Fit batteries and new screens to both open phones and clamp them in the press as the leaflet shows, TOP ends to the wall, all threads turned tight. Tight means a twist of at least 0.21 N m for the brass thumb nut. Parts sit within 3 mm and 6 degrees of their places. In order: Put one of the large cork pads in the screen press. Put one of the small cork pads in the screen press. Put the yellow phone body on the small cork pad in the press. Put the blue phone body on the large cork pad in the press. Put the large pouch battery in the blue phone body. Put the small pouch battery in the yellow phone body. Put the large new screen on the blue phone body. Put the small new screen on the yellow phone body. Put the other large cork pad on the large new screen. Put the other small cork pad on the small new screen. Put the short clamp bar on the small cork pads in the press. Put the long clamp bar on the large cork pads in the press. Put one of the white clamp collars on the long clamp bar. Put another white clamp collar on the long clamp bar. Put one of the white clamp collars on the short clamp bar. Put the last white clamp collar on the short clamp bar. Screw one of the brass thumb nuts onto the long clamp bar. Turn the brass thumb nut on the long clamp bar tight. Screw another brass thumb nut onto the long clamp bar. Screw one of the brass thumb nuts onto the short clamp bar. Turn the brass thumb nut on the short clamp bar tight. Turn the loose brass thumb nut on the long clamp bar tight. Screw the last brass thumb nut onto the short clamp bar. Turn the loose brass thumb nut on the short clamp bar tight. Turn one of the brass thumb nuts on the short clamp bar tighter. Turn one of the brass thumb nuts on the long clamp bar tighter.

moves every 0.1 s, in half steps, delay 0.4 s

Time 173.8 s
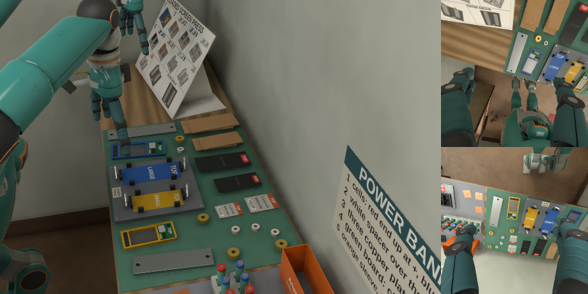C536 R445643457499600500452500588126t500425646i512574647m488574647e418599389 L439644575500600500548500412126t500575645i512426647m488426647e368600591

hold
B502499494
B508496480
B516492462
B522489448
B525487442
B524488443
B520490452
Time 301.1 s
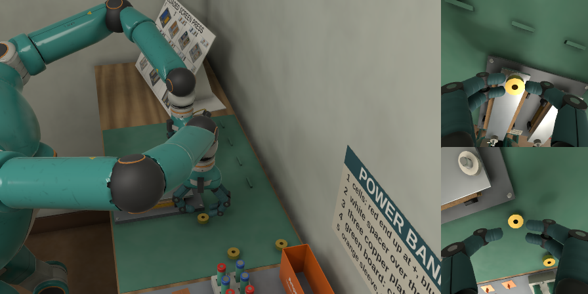C536 R488712473500600500600500499033t500474629i512524631m488524631e465633404 L475707524500600500565500424028t500524629i512479630m488479631e429627578

L500500500500382500500
L500498500502382499500
L500498500501384502500
L500500500500382500500e498474481
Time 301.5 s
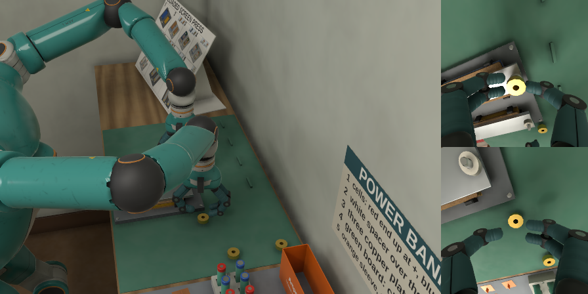C536 R488712473500600500600500499033t500474629i512524631m488524631e465633404 L475707523500600500600500504027t500523629i512479631m488478631e428623576

L500500500500382500500
L500500500500382500500i500504500m500504500
L500500500501382502500i500505500m500505500
L500500500500390500500i500505500m500505500
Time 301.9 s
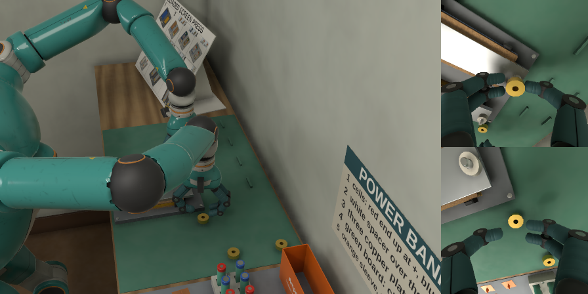C536 R488712473500600500600500499033t500474629i512524631m488524631e465633404 L475707524500600500560500580027t500523629i512479631m488478631e428618573

L500500500500432500500i500505500m500505500
Li500505500m500501500
Li500505500m500500499
L499500503500500500500t500499500i500501500m500501499
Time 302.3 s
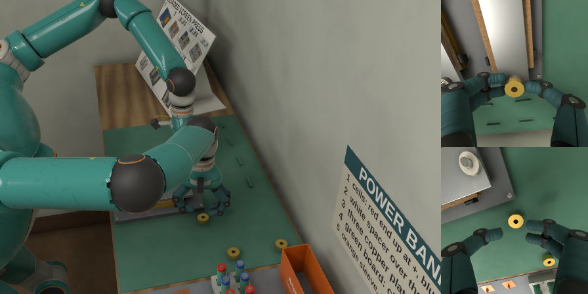C536 R488712473500600500600500499033t500474629i512524631m488524631e465633404 L475707523500600500475500597023t500523629i512482631m488482631e427613569

Lt500497499i500501499m500503499
L501500502500508500500t500495498i500503498m500505498
L501500502500550500500t500495498m500506498
L501500502500594500500i500504498
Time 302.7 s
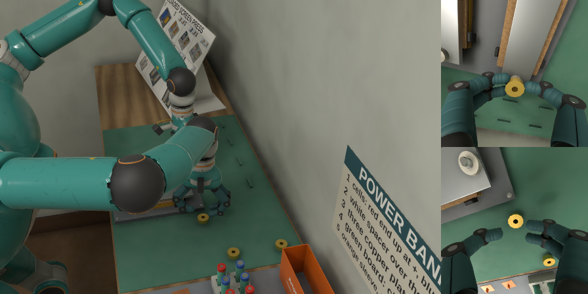C536 R488712473500600500600500499033t500474629i512524631m488524631e465633404 L475707523500600500456500590021t500522629i512486631m488482631e427613568

L500500500500614500500i500505498
L500500500499616498500t500495498e502518514
L500500500499618498500m500505498
L500500500500618500500
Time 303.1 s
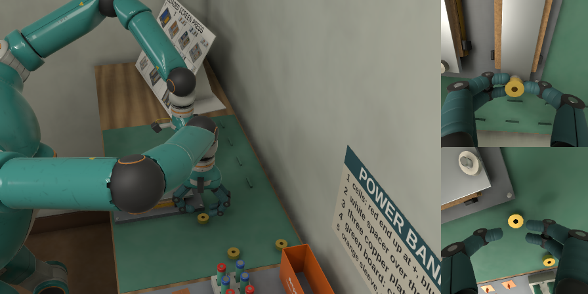C536 R488712473500600500600500499033t500474629i512524631m488524631e465633404 L475707523500600500492500600019t500520629i512486631m488483631e428615570

L500500500500618500500
L499500498498618501500
L499500498500620500500e503518507
L499500498500618500500
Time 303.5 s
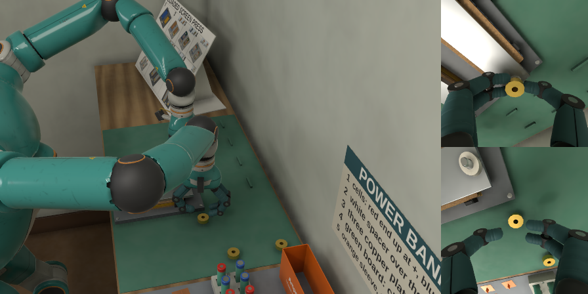C536 R488712473500600500600500499033t500474629i512524631m488524631e465633404 L475707524500600500572500569018t500521629i512486631m488484631e428620574

L498500496500618500500
L498500496500618500500e501512506
L498500496498618501500
L496500495498618501500
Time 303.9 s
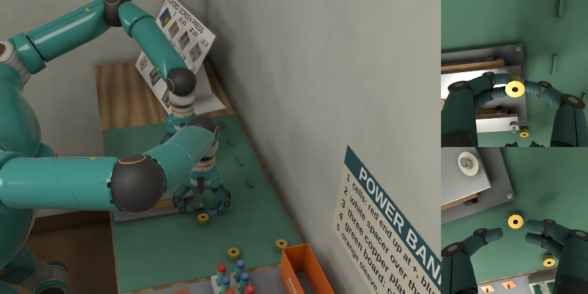C536 R488712473500600500600500499033t500474629i512524631m488524631e465633404 L475707524500600500599500486018t500521629i512486631m488484631e429624577

L497500497499618498500
L497500497499618498500e500508504
L494500496500618500500
L494502496500618500500
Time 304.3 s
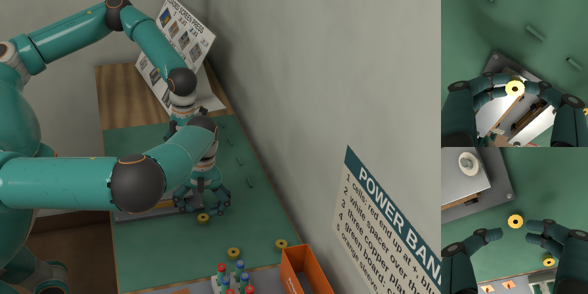C536 R488712473500600500600500499033t500474629i512524631m488524631e465633404 L475707524500600500551500414018t500521629i512486631m488484631e429628578

L495502498500618500500
L495500498500620500500
L494502501500620500500e500510504
L494502501500618500500
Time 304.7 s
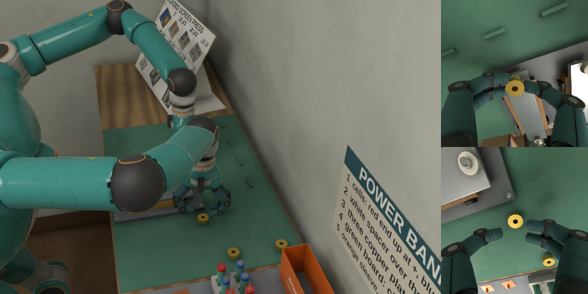C536 R488712473500600500600500499033t500474629i512524631m488524631e465633404 L475708524500600500465500406018t500520629i512486631m488484631e429631580

L494502501500616500500
L496502502500612500500t500496498i500504498m500505498e498506505
L496500502500588500500t500499500i500501500m500502500
L496500502500554500500t500501500i500499500m500499500
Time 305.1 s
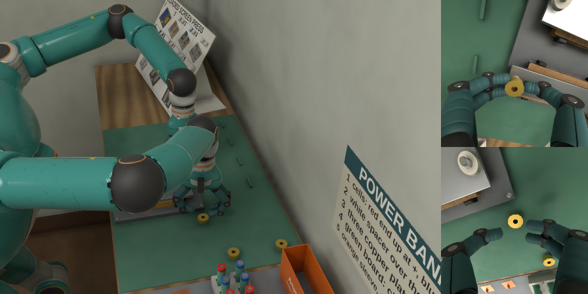C536 R488712473500600500600500499033t500474629i512524631m488524631e465632404 L475708523500600500405500470018t500520629i512486631m488483631e429634580

L496502502501510502500t500502500i500498500m500498500
L498502501501468502500t500504500i500497500m500497500
L498502501500426500500t500504500i500497500m500497500
L498500501500396500500t500501500
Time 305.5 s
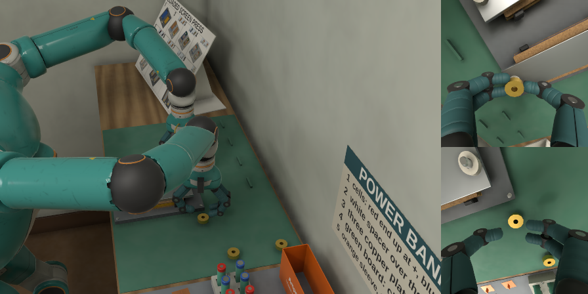C536 R488712473500600500600500499033t500474629i512524631m488524631e465633404 L475707523501600500406501534020t500521629i512485631m488482632e429636581

L500500500500386500500i500498499e498484496
L500500500501382502500
L500500500500382500500
L500500500500382500500
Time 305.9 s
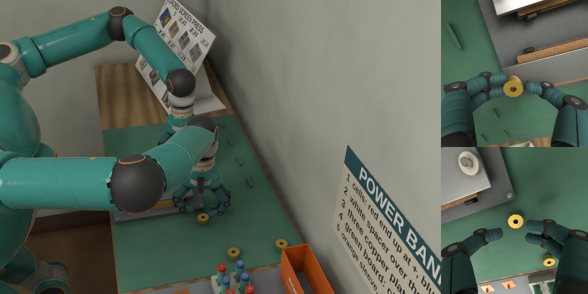C536 R488712473500600500600500499033t500474629i512524631m488524631e465633404 L475708523500600500401500485027t500524629i512481632m488479632e429635581

L500498500500382500500e499482494
L500500500500382500500
L500500500501382502500i500498500m500500499
L500500500501382502500
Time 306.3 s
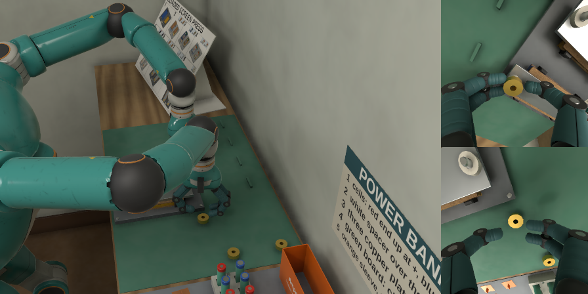C536 R488712473500600500600500499033t500474629i512524631m488524631e465632404 L475708523500600500450500414027t500523629i512480631m488479632e429632580

L500500500500384500500e500480491
L500500500500382500500
L500498500500382500500
L500500500501384502500
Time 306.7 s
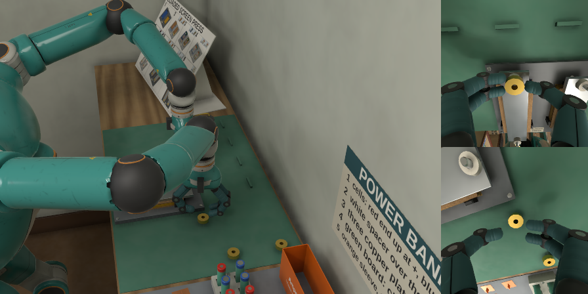C536 R488712473500600500600500499033t500474629i512524631m488524631e465633404 L475708523500600500537500407027t500523629i512479631m488479631e429629579

L500500500501382502500t500499500e499478487
L500500500501382502500
L500500500502382499500
L500500500502382499500
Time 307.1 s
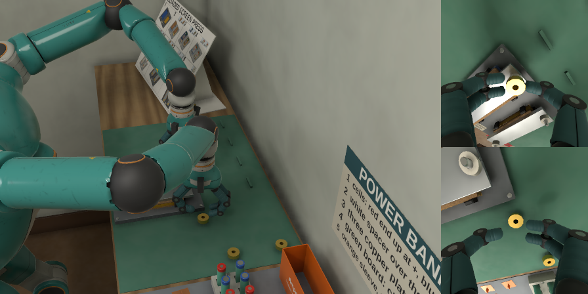C536 R488712473500600500600500499033t500474629i512524631m488524631e465632404 L475708523500600500595500470028t500524629i512478631m488479631e429626577

L498500501500382500500
L500500500500384500500e498478486
L500500500500384500500
L500498500500382500500i500504500m500504500
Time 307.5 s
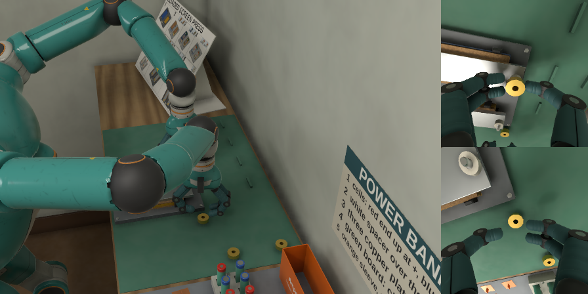C536 R488712473500600500600500499033t500474629i512524631m488524631e465633404 L475708523500600500582500557028t500523630i512478631m488479631e428621574

L500500500498380501500i500505500m500505500e497474479
L500500500500390500500i500505500m500505500
L500500500501432502500i500505500m500505500
L500500500i500505500m500500499
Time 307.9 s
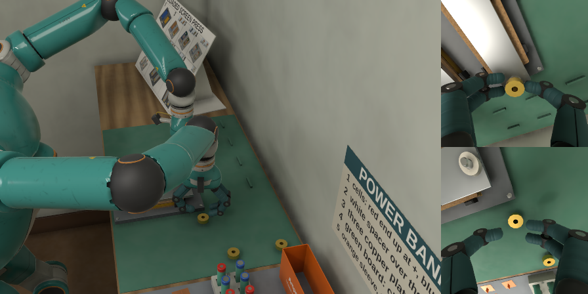C536 R488712473500600500600500499033t500474629i512524631m488524631e465632404 L475708523500600500507500600027t500523629i512479631m488479631e428616571

Li500505500
L499500503500500500500i500505500m500499500
Lt500497499i500501499m500503499
L501500502500508500500t500495499i500502498m500505499
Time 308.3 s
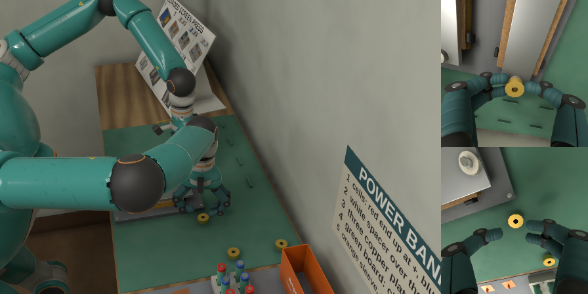C536 R488712473500600500600500499033t500474629i512524631m488524631e465632404 L475708523500600500456500590021t500522629i512485631m488483631e428613568

L501502502500550500500t500494498i500504497m500506498
L501502502499594498500
L501500502499614498500t500495498i500505498m500505498
L500500500500618500500
L500500500500618500500
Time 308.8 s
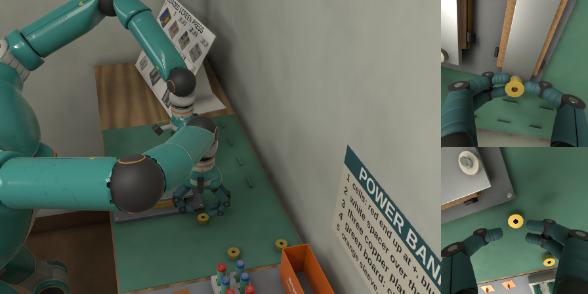C536 R488712473500600500600500499033t500474629i512524631m488524631e465632404 L475708523499600500463500593019t500521629i512485631m488483631e428614569

L500500500500618500500
L499500498500618500500e502518510
L501500497498618501500
L499500498498618501500
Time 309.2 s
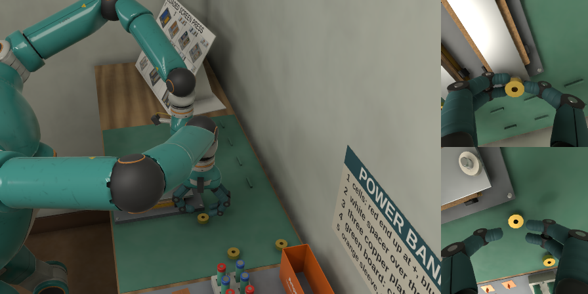C536 R488712473500600500600500499033t500474629i512524631m488524631e465632404 L475708524500600500546500589018t500520629i512486631m488484630e428619574

L498500496499618498500e500512509
L498502496499620498500
L498502496500618500500
L498500496500618500500
